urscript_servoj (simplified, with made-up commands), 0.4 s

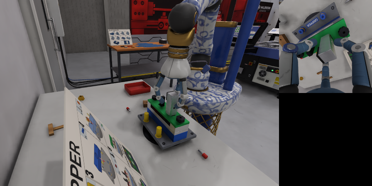R joints -26 24 -10 87 4 69 3, 520 153 153, 0 -1 -100, 98 22 0, 46, tips 0 -31 147, 27 15 147, -27 16 147. Torso joints 487. Base. Camera 899 411 394, -60 -67 -44, -75 66 2
servoj([-0.4522, 0.4254, -0.1746, 1.5271, 0.0704, 1.1956, 0.0469])
rq_move(173)
set_thumb([0.000, -0.031, 0.147])
set_index([0.027, 0.015, 0.147])
set_middle([-0.027, 0.016, 0.147])
set_torso([0.487])
set_base([0.000, 0.000, 0.0000])

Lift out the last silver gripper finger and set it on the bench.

rq_move(205)
set_thumb([0.000, -0.022, 0.147])
set_index([0.018, 0.010, 0.147])
set_middle([-0.017, 0.010, 0.147])
